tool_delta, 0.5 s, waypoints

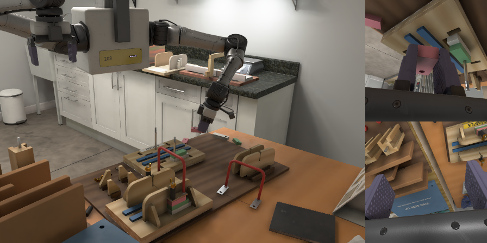R -362 179 940, 0 100 0, 80 0 60, 94. L 102 540 1336, -31 95 6, -11 3 -99, 24. Base. Camera 698, 1 36 93, 100 -3 0

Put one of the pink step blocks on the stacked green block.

R500500500 L417575480475498420476 B500500500
